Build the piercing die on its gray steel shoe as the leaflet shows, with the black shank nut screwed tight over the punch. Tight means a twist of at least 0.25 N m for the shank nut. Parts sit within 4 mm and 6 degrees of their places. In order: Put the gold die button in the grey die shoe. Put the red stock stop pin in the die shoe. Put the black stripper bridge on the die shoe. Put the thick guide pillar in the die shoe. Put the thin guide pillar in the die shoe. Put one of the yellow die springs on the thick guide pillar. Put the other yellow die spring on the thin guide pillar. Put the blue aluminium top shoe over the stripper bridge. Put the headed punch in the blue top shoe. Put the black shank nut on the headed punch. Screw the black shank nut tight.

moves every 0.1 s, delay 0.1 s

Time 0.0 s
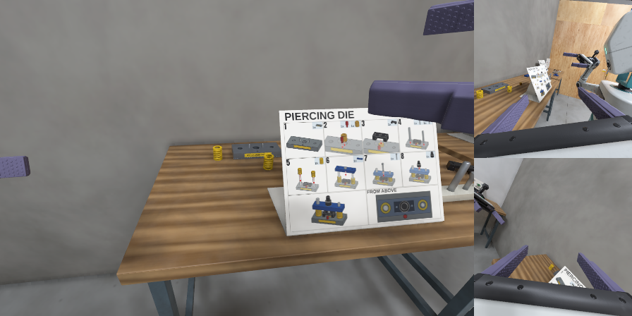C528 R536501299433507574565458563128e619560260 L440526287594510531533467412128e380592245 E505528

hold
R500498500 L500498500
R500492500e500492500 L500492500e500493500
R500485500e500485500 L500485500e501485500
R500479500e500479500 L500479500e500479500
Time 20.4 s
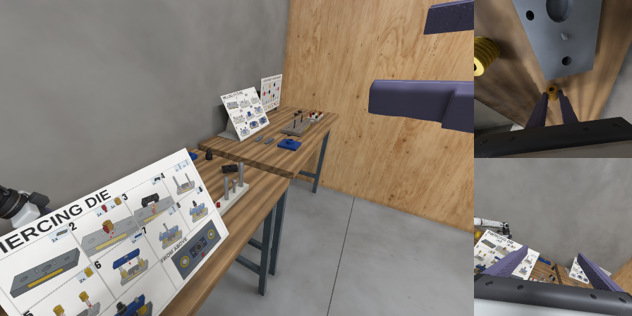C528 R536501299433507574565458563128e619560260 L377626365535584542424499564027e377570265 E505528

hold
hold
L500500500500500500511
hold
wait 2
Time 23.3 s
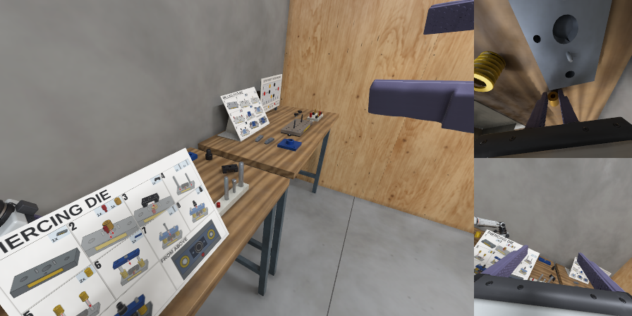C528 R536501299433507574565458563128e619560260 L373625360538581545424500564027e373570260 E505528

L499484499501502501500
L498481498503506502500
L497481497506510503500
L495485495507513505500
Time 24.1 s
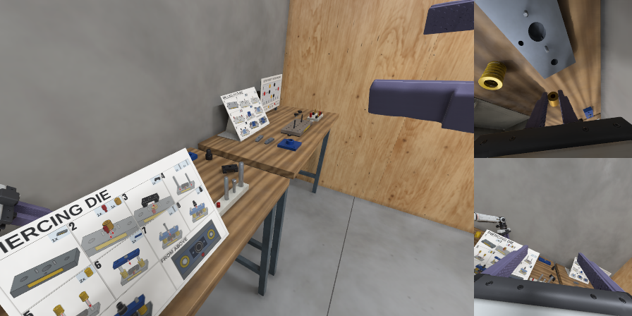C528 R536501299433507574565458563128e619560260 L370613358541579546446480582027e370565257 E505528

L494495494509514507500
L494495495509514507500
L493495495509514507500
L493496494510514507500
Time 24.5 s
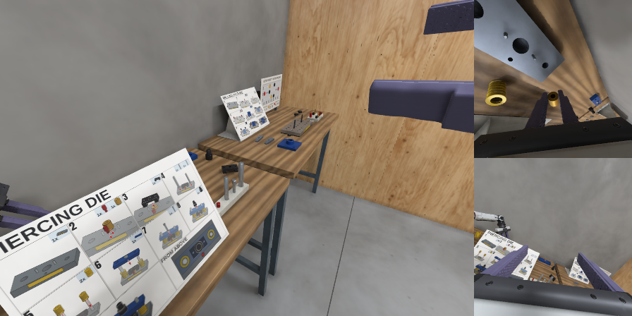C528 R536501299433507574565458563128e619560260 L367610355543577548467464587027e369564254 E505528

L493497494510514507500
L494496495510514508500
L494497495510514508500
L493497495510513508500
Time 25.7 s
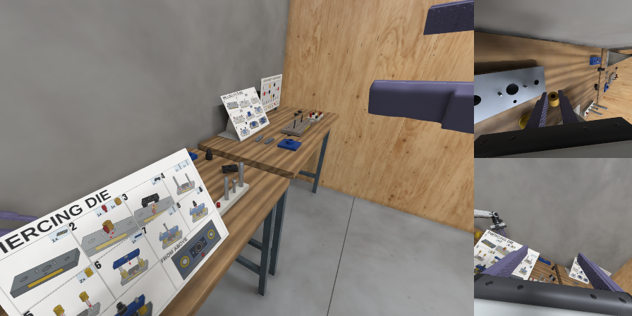C528 R536501299433507574565458563128e619560260 L358607348546569555539428557027e366564247 E505528

L493498495510512509500
L493498495511512509500
L493499495511512509500
L493498495511512509500
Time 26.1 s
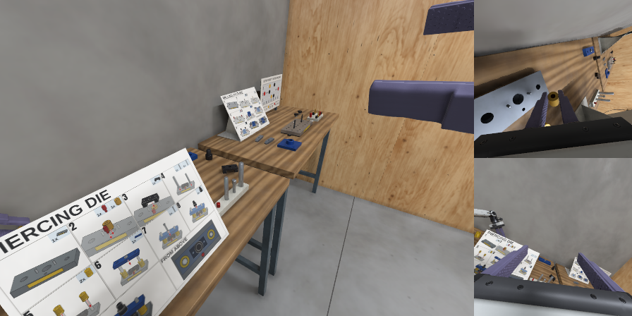C528 R536501299433507574565458563128e619560260 L355606346547567557558427536027e366564246 E505528

L493498495510512510500
L493499495510511510500
L493499495511511510500
L493499495511511510500
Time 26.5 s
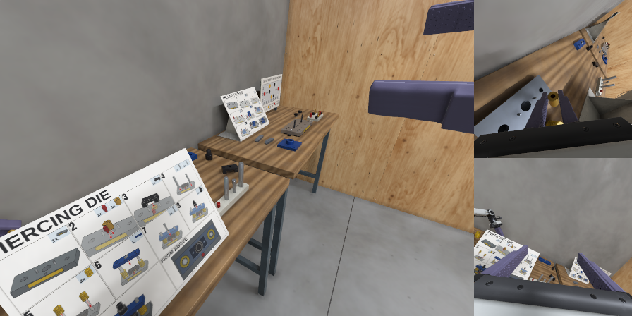C528 R536501299433507574565458563128e619560260 L352606344548565559572432516027e366564244 E505528

L493499495511511510500
L493500496511511510500
L493501496511510511500
L493501496511510511500
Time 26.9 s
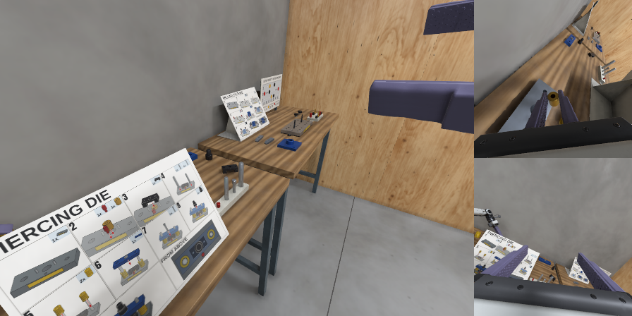C528 R536501299433507574565458563128e619560259 L349606342547562563584446490027e365565242 E505528

L493501495510510511500
L493502495510510511500
L493504495511510511500
L493506496511510511500
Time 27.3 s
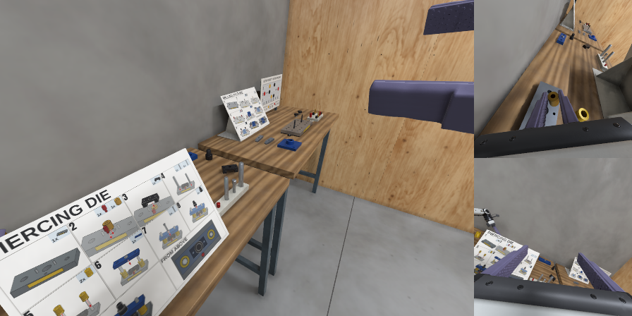C528 R536501299433507574565458563128e619560260 L346607340547560565588462472027e366566241 E505528

L494510496509509510500
L496513497507506508500
L498512499504504505500
L499505500502502502500
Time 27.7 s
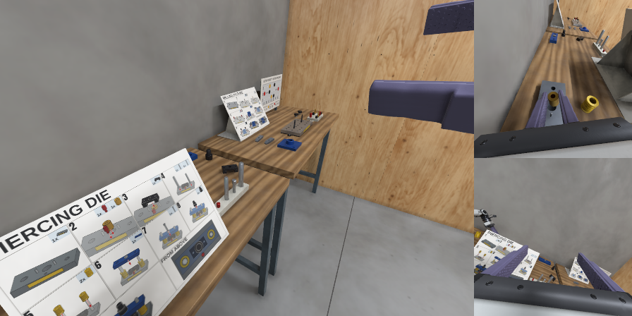C528 R536501299433507574565458563128e619560260 L343612339547558567588479457027e367569242 E505528

hold
L500500499
hold
hold
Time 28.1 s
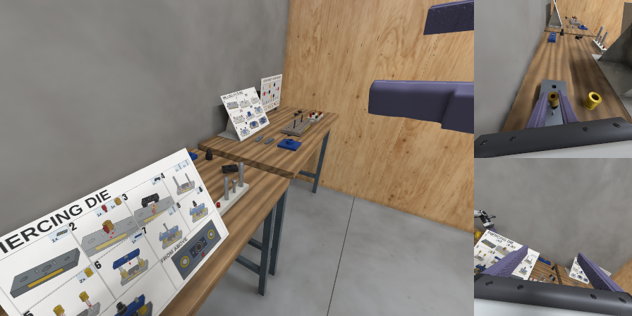C528 R536501299433507574565458563128e619560260 L343612339547558567588479457027e367569242 E505528

L500504501
L500508501
L500509500
L500508500
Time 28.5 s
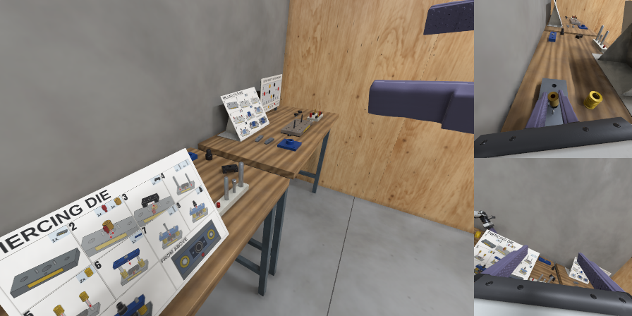C528 R536501299433507574565458563128e619560260 L343615339547557567588479457027e367570243 E505528

L499505501500500501500
L498503501501500503500
L499502500503500508500e500509485
L500502499506500512500
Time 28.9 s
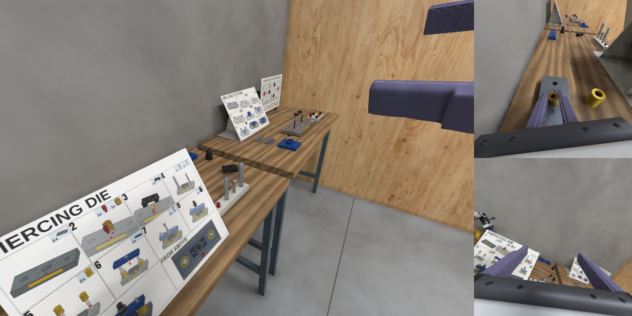C528 R536501299433507574565458563128e619560260 L343617339544559568588485456027e367572241 E505528

L500502499505499509500
L499501500
hold
hold
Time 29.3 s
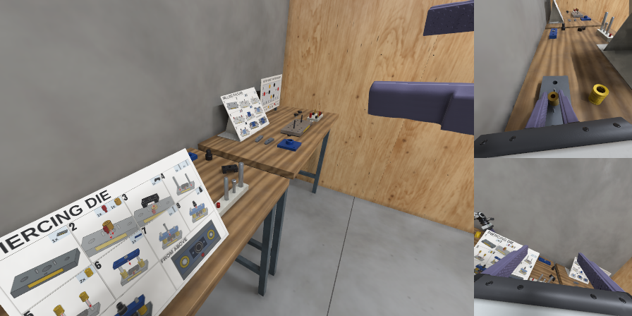C528 R536501299433507574565458563128e619560260 L344617339539559571590493456027e367574235 E505528

L500504500502500504500
L501507499503500506500
L500508499502500504500
L500505499
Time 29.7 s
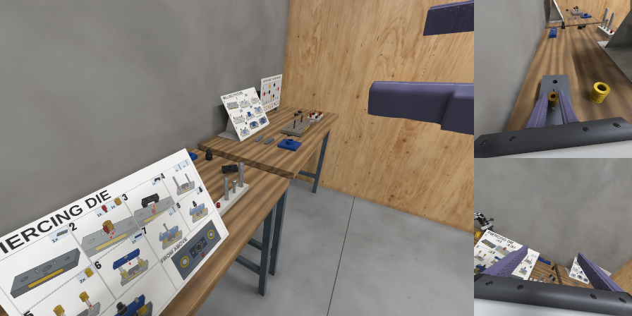C528 R536501299433507574565458563128e619560260 L344619338536559572590499456027e368576232 E505528

hold
hold
hold
L500500500500500501510
hold
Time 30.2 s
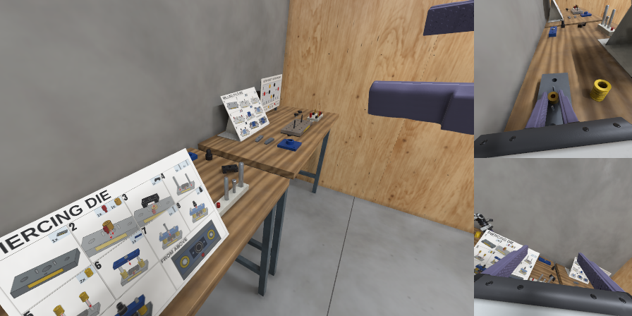C528 R536501299433507574565458563128e619560259 L344620338536559572590500456027e368577232 E505528

hold
hold
hold
hold
